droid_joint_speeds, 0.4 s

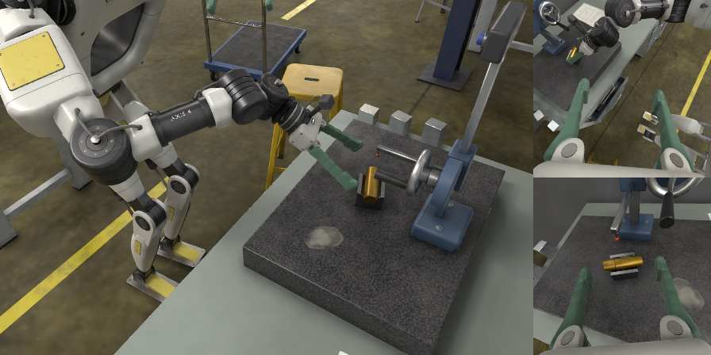R joints 89 27 -63 93 -43 -53 -82, 781 -116 1018, 78 19 -59, 24 -97 0, 124. L joints 129 32 -55 139 -80 5 -47, 419 30 1257, 32 -60 -73, -93 -35 -11, 124. Torso joints 466. Camera 958 -895 1694, -33 65 -68, 89 45 0

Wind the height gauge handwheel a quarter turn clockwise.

[-0.02, 0.05, 0.09, 0.18, -0.22, -0.08, 0.18, 0.00, 0.00, 0.00, 0.00, 0.00, 0.00, 0.00, 0.00, 0.00, 0.000]
